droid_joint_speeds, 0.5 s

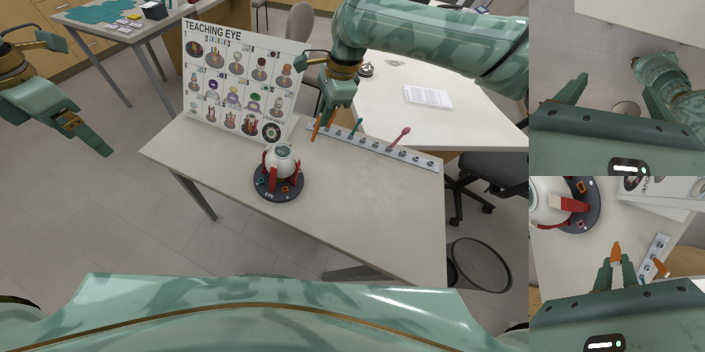R joints 104 30 -92 88 130 -109 -3, 542 -139 153, 0 2 -100, 99 11 0, 17. L joints 131 78 -105 123 147 -123 64, 382 360 220, -1 0 -100, -42 -91 1, 96. Torso joints 278. Base. Camera 158 3 478, 52 2 -86, 4 -100 0

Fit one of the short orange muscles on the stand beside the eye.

[-0.18, -0.40, 0.31, -0.21, 0.00, -0.35, -1.47, 1.00, 0.00, 0.00, 0.00, 0.00, 0.00, 0.00, 0.00, 0.13, 0.000, 0.000, 0.000, 0.000]
